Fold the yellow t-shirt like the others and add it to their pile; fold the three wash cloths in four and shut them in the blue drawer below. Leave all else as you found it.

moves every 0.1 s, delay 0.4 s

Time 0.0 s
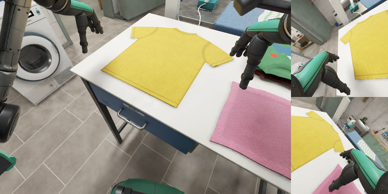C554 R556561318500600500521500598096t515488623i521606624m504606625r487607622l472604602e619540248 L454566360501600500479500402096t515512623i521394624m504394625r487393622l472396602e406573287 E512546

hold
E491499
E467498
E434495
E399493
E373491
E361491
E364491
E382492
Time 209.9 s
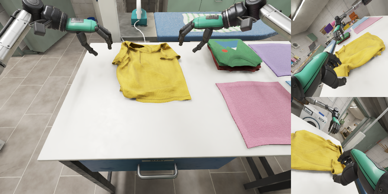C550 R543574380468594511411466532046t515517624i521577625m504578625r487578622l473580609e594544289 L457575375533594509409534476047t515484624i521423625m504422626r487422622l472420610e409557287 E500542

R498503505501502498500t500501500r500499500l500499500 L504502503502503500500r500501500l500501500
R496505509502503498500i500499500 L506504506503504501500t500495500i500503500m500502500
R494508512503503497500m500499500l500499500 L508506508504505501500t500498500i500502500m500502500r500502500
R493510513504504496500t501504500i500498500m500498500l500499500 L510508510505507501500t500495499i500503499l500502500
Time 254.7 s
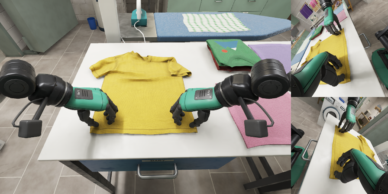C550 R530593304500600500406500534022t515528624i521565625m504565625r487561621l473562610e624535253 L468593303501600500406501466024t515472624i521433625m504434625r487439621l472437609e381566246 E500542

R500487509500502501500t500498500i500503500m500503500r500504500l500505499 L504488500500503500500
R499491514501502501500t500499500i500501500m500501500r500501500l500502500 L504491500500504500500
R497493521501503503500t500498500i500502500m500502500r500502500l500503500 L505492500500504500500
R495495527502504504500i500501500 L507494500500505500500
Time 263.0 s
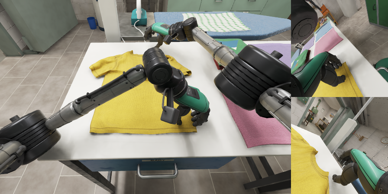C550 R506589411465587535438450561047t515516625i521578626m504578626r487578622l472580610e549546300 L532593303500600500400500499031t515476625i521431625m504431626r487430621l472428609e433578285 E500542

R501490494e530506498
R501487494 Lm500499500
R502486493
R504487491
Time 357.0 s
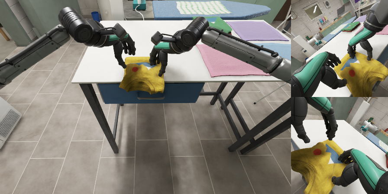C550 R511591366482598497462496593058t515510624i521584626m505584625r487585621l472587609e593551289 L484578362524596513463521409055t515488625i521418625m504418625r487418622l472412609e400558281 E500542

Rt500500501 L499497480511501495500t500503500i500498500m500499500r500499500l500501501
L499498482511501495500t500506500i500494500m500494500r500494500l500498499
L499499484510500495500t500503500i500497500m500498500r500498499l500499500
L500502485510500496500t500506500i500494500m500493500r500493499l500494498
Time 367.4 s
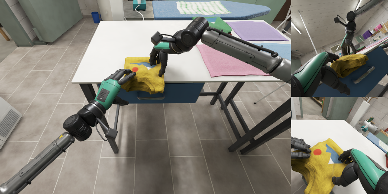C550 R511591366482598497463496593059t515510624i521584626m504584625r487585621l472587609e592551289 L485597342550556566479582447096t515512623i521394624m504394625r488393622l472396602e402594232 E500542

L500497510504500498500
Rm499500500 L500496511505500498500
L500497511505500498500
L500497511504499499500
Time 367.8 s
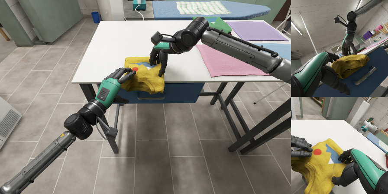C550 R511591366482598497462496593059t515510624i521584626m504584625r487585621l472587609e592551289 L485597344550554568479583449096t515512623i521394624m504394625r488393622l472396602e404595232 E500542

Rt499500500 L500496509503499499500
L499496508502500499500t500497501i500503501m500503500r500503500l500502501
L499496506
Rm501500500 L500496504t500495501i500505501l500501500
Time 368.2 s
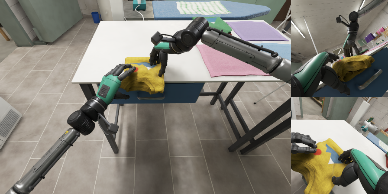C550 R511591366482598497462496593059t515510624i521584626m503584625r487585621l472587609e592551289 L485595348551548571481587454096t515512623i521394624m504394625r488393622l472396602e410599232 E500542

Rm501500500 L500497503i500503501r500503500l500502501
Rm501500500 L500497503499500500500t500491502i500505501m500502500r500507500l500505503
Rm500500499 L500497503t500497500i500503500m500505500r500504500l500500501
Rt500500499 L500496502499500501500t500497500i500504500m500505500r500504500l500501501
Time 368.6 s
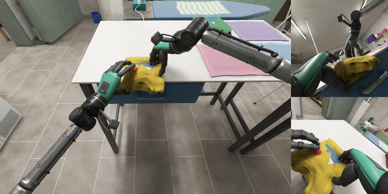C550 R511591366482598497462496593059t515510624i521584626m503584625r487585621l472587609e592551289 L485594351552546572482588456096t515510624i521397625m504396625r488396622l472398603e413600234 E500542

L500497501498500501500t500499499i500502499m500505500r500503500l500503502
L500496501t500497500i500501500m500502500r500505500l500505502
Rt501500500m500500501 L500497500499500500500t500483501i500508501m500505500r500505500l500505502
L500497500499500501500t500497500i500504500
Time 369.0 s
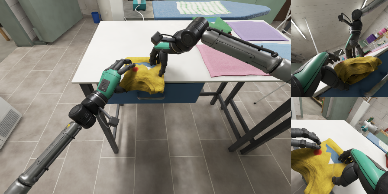C550 R511591366482598497463496593059t515510624i521584626m504584625r487585621l472587609e592551289 L485593353552547572482588455087t515503625i521403626m504400625r488401622l472400605e411599236 E500542

Rt501501501 L500497500498500501500t500498499m500505500r500503500l500501500
L499496499t500501499i500501499m500505500r500505500l500501500
L499497499498500500500t500498500i500503500m500505500l500501500
L500497499t500495500i500504500m500505500r500505500l499501500
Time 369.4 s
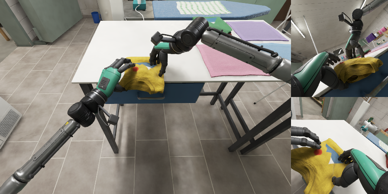C550 R511591366482598497463496593059t515509624i521584626m504584625r487585621l472587609e592551289 L485592353551549571481587453072t515494625i521408626m504405625r488407622l473409608e408597238 E500542

L500497499499500501500i500505500m500505500r500504500l499500499
Rt499500500 L500497498499500501500t500496500i500504500m500505500r500505500l499499499
L499497499498500501500t500496500i500505500m500505500l499498499
L499498499t500495500i500503500m500501500r500504500l499500498e490491506
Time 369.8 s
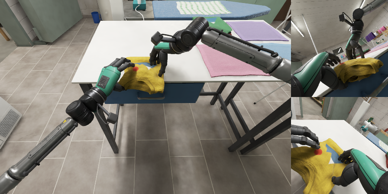C550 R511591366482598497462496593059t515510624i521584626m504584625r487585621l472587609e592551289 L485591353551551569481585451068t515494624i521411626m504411625r488412622l474414610e405594240 E500542

L499498499498500501500t500483498i500509499m500504499r500504500l499502498e491492506
Lt500497500i500503500m500504500r500504500l499497498e493494504
L500499499499500501500t500498500i500505500m499505500r500504500l500501499
L500499499498500501500t500500501i500505501m499504501r500505500l500505500
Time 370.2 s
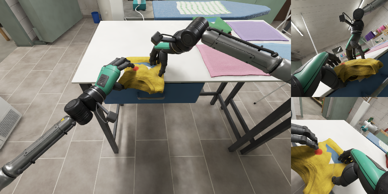C550 R511591366482598497462496593059t515510624i521584626m504584625r487585621l472587609e592551289 L484590352550553568480584450057t515489624i521417626m504417625r488417622l473417611e402592242 E500542

Lt500497500i500505500m500504500r500505500l500506500
Rt500499500 L499500499498500500500t500496500i500505500m500505500r500505500l500506500
L500501499498500501500t500496500i500504500m500505500r500504500l500505500
L500500499498500501500i500505500m500505500r500505500l500505500
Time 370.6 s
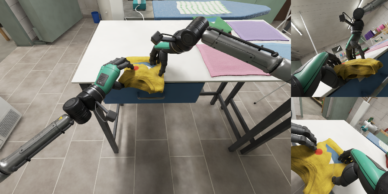C550 R511591366482598497463496593059t515510624i521584626m504584625r487585621l472587609e592551289 L484589351549555567479583448045t515482624i521423625m504422625r488423622l473418609e398589244 E500542

L500499499498500501500t500496500i500504500m500505500l500505500
L500500499t499496500i500505500m500505500r500505500l500505500
L499500499499500501500t499495500i500504500m500505500r500504500l500505500
L499501499t500495500i500505500m500505500r500505500l500505500
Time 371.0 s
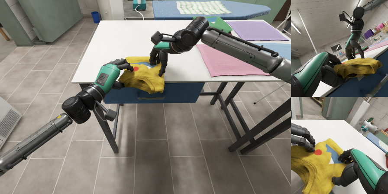C550 R511591366482598497463496593059t515510624i521584626m504584625r487585621l472587609e593551289 L484590351549558566478581445035t516478624i521429626m504428625r488429622l472426609e396587245 E500542

L499500499499500500500t500495500i500504500m500505500r500504500l500505500
L500501498t500495500i500506500m500505500r500505500l500505500
Rt501500500 L499502497t500495500i500507500m500505500r500505500l500505500
L499503497t500494500i500507500m500505500r500505500l500505500
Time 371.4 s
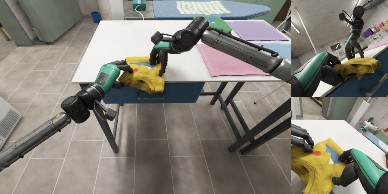C550 R511591366482598497463496593059t515509624i521584626m504584625r487585621l472587609e592551289 L484590351548559565477579444024t515474625i521435626m504434625r488434622l472432609e395585247 E500542

L499503497t500494500i500508499m500505500r500505500l500505500
Lt500493500i500509499m500506500r500505500l500505500
Lt500492499i500509498m500506499r500505500l500505500
Lt500496498i500510497m500507499r500505500l501505500
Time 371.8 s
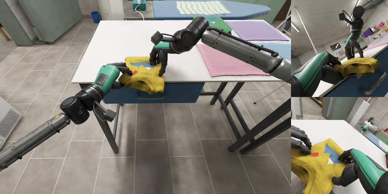C550 R511591366482598497462496593059t515509624i521584626m504584625r487585621l472587609e592551289 L484590350548560564477579443014t515469625i521441626m504440626r488441622l472439609e394584246 E500542

Rm499500500 Lt500496498i499505498m500507499r500505500l501505500
Lm500507499r500506500l500505500
Rt499500500 Lt500489497i499506498m501503498
Lt502474492i499514495m501506496l500502500
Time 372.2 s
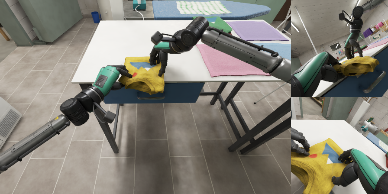C550 R511591366482598497462496593059t515510624i521584626m504584625r487585621l472587609e592551289 L483591349548560564477579443008t515468626i522445627m504444626r488447622l472445609e394585245 E500542

Lt504461483i498521491m501510494
Rm501500500 Lt505457478i497524488m501512493
Li497526488m501513493
L500500500
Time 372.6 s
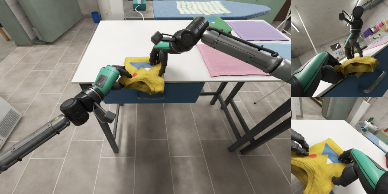C550 R511591366482598497462496593059t515510624i521584626m503584625r487585621l472587609e593551289 L483591349548560564477579443007t515469625i522446626m504447626r488453622l472451609e394585245 E500542

Lt505459478
Lt505458478i498528487m504513494
hold
hold
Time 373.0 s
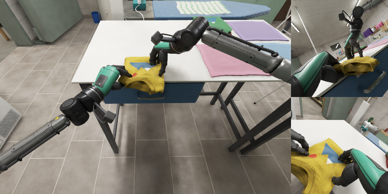C550 R511591366482598497462496593059t515510624i521584626m504584625r487585621l472587609e592551289 L483591349548560564477579443004t515465625i521445627m501448626r488453622l472451609e394585245 E500542

Lm503514493
hold
Rt500501500 Lt505457478
hold
hold
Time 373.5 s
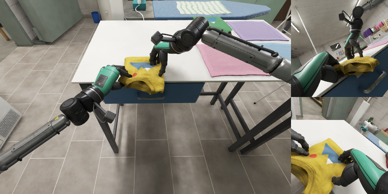C550 R511591366482598497463496593059t515510624i521584626m504584625r487585621l472587609e592551289 L483591349548560564477579443004t515466625i521446627m503448626r488453622l472451609e394585245 E500542

hold
hold
Rt501500500m499500500
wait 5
Rm501500500
Rt499500500
hold
hold
R500496500t500497500i500502500m500502500r500502500l500502500
R500491499501500500500t500496500i500503500m500503500r500503500
R501485499503500501500t500495500i500504500m500504500r500504500l500502500
R501482499503500501500t500497500l500502500
R501481499503500501500t500497500i500503500m500503500r500503500l500503499
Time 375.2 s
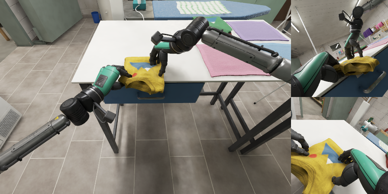C550 R511591366482598497462496593059t515510624i521584626m504584625r487585621l472587609e592551289 L483591349548560564477579443004t515466625i521446627m501448626r488453622l472451609e394585245 E500542

R501483498504500502500i500503500m500503500r500503500
R501486496505500502500t500497500i500504500m500503500r500503500l500504499
R501489494506500502500m500503500r500503500l500503499
R500490490508500503500t500497500i500503500m500503500l500503499
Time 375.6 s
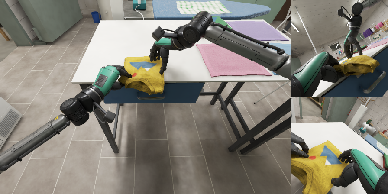C550 R511586366482598500463493592067t515505624i521587626m504588625r487588621l472590609e594549288 L483591349548560564477579443004t515466625i521446627m501448626r488453622l472451609e394585245 E500542

R501491486509500504500t500497500i500503500m500503500r500503500l500503499
R501492482510500505500
R501493480511500505500t500497500i500503500m500503500r500503500l500502499
R501494479511500505500
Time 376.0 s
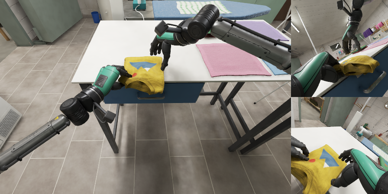C550 R511579365479598506463486592074t515502624i521592626m504591625r487592621l472593608e597549286 L483591349548560564477579443004t515466625i521446627m501448626r488453622l472451609e394585245 E500542

R501494479512500506500t500497500i500503500m500503500r500503500l500502499
R500495479512499506500l500503499
R500497479511499505500t500497500i500502500m500503500r500503500l500504498e515505480
R501498482511500505500
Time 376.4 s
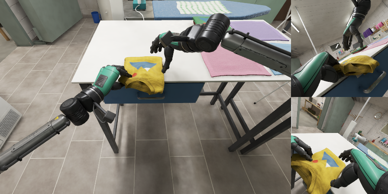C550 R512576358473594521464470589081t515499624i521595626m504595625r487595621l472596607e604551280 L483591349548560564477579443004t515466625i521446627m501448626r488453622l472451609e394585245 E500542

R501500484510500505500t500497500i500502500m500503500r500503500l500503499
R500503486510499505500
R500505487510499504500t501498500i500503500m500503500r500503500l500502499
R500509488509500504500m500502500
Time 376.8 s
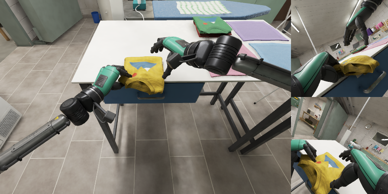C550 R512574350466587536467453582087t515496624i521598626m504598625r487598621l472598606e611554271 L483591349548560564477579443004t515466625i521446627m501448626r488453622l472451609e394585245 E500542

R500513487509500505500t500498500i500502500m500503500r500502500l499503498
R500516488509500505500
R500517489509499504500t500498499i499502499m500502500r500503500l500502499
R500518491509499504500
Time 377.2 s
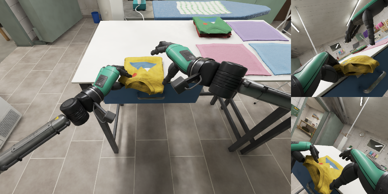C550 R512574345460578548470439574094t515492624i521601626m504601625r487602621l473600605e614558264 L483591349548560564477579443004t515466625i521446627m501448626r488453622l472451609e394585245 E500542

R500518492508500503500t500498500i500504499m500502500r500502500l500504498
R500516494508500503500m500502500r500501500e495518484
R499513497507500503500
R500512499506500503500
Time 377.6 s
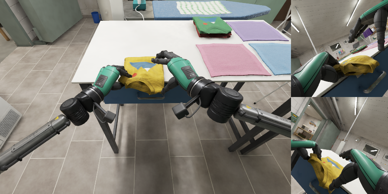C550 R512581340454567558474428564096t515490623i521601626m504604625r487605621l472601604e615568254 L483591349548560564477579443004t515466625i521446627m501448626r488453622l472451609e394585245 E500542

R499511501506500502500t500499500i500501500
R499510502506500502500
R499510503505500502500
R499509504504500502500
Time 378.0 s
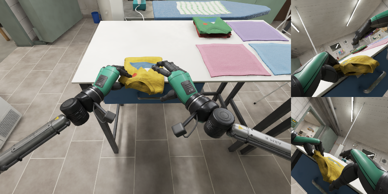C550 R511587338452560564477421557096t515489623i521605624m504606625r487606621l472604602e613573249 L483591349548560564477579443004t515466625i521446627m501448626r488453622l472451609e394585245 E500542

R499508504504500501500
R499505503503500501500
R500503502502500501500
R500502501
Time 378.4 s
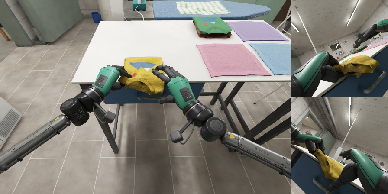C550 R511591338450553568480416550096t515488623i521605625m504606625r487606621l472604602e609580245 L483591349548560564477579443004t515466625i521446627m501448626r488453622l472451609e394585245 E500542

hold
hold
hold
hold
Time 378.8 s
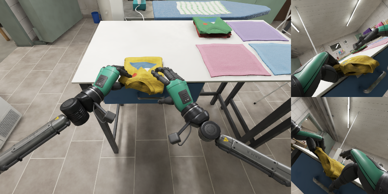C550 R511593340449549570481414547096t515488623i521605625m504606625r487606621l472604602e607584243 L483591349548560564477579443004t515466625i521446627m501448626r488453622l472451609e394585245 E500542

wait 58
R500501503501500500500
R500502506502500501500
R500503509502500501500
R500503511502500501500
R500502513
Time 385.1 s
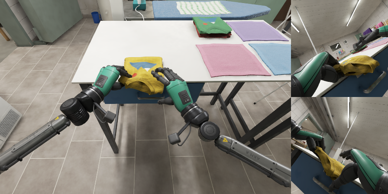C550 R511593340449549571481414547096t515488623i521605625m504606625r487606621l472604602e606584242 L483591349548560564477579443004t515466625i521446627m501448626r488453622l472451609e394585245 E500542

R499500514
R499499514
R499499514
R499500512
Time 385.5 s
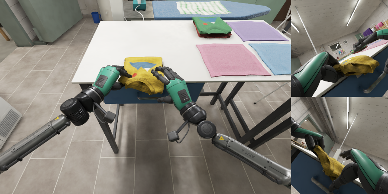C550 R511595343448547572482412544096t515488623i521605625m504606625r487606621l472604602e604586243 L483591349548560564477579443004t515466625i521446627m501448626r488453622l472451609e394585245 E500542

R500500509t500503501i500499501m500498500r501498500l500498501
R500499505t500506502i500497501m500499500r501493500l500495503
R500498504t500503501i500498501m500498500r500498500l500499500
R500497503t500503501i500497501m500499500r500496500l500498501
